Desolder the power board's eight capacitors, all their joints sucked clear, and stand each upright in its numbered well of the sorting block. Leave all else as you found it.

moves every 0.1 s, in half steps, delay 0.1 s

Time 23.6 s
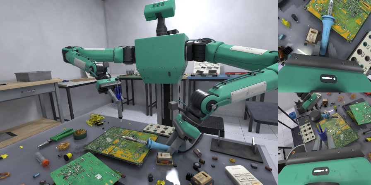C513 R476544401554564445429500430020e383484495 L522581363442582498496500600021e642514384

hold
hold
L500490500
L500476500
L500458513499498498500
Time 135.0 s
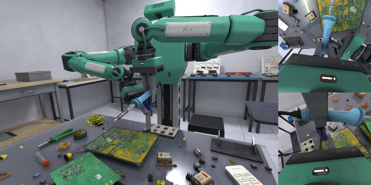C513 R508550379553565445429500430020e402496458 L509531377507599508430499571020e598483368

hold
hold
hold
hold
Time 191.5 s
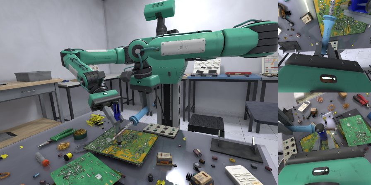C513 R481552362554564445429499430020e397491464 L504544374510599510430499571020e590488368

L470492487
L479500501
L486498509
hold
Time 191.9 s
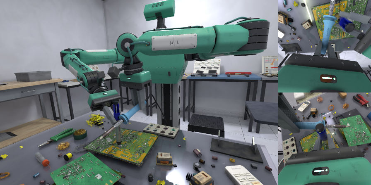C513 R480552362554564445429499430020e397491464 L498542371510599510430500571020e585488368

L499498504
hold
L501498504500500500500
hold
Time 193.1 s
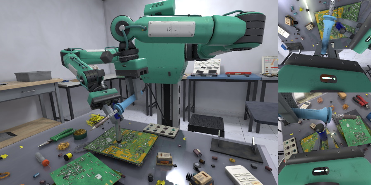C513 R480550362554564445429499430020e397490465 L494528364510599510430500571020e579481369

L442446473e430470518
L443474494e434482518
L463504504e460500512
L487532505
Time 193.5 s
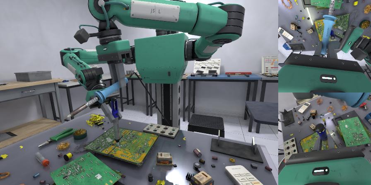C513 R479549361554564445429499430020e397490465 L481519359510599510430500571020e567476372

L501546502
L503546501
L503544503
L503536503
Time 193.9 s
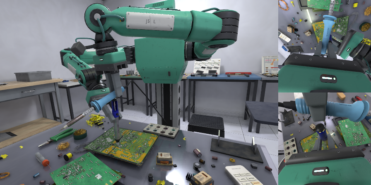C513 R480549361554564445429499430020e397490465 L480529359510599510430500571020e567482372

L503522501
hold
L503510503
R503484501
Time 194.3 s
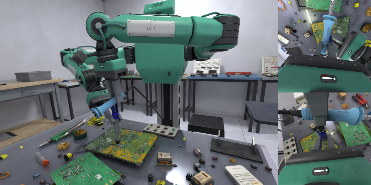C513 R480551361553565446429500430020e397491464 L480531359509599510430499571020e567483372

hold
hold
hold
hold
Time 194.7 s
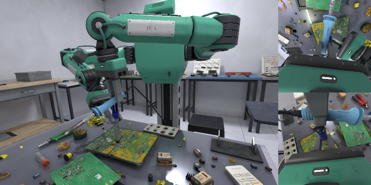C513 R480550361553565446429500430020e397491464 L480531359509599510430499571020e567483372

hold
hold
hold
hold
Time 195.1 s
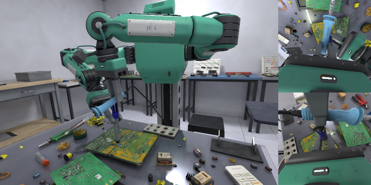C513 R480550361553565445429500430020e397491464 L480531359509599510430499571020e567483372

L503498503
L507484502
L513480500501500497500
L523480498e510488499
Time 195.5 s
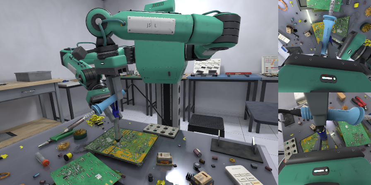C513 R480548361554564445429498430020e397490464 L481528359510599510430500571020e568482372

L536484494e528488495
Re501498497 L547488496
L555498513
L557508531
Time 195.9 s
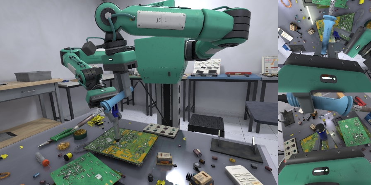C513 R480549361554564445429499430020e397489464 L491527359510599510430500571020e577480370

L556518544
R501500502 L553524549
L551536554
R501500502 L545548556
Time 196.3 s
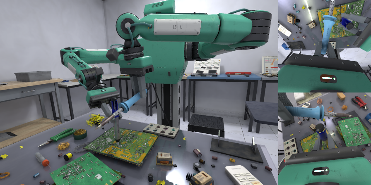C513 R480549361554564445429499430020e397489464 L502533369510599510430500571020e590484368

L538558561e535526498
L534562562
L529564564500500500500
R503498501 L522564564
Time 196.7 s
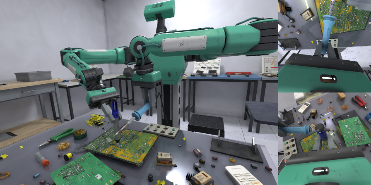C513 R480549361554564445429499430020e397490464 L510547383510599510430500571020e597490368

L515558556
L507548546
L500540538
L496530527
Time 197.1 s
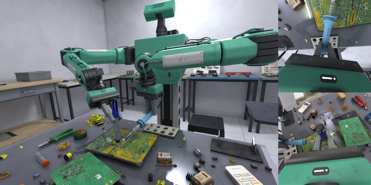C513 R480549361554564445429499430020e397490464 L511559393510599510430500571020e596497368

L493520517
L493514509
L495506504
L499500503
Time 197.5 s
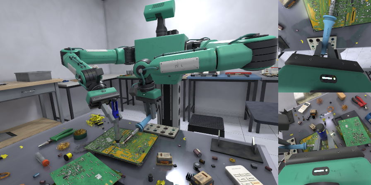C513 R480550361554564445429499430020e397490464 L510562395510599510430500571020e594500368

hold
hold
hold
hold
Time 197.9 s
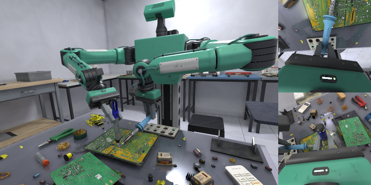C513 R480549361554564445429499430020e397490464 L510562395510599510430500571020e594500368

hold
hold
hold
hold
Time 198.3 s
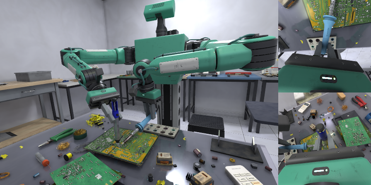C513 R480549361554564445429499430020e397490464 L510562395510599510430500571020e594500368

hold
hold
hold
hold
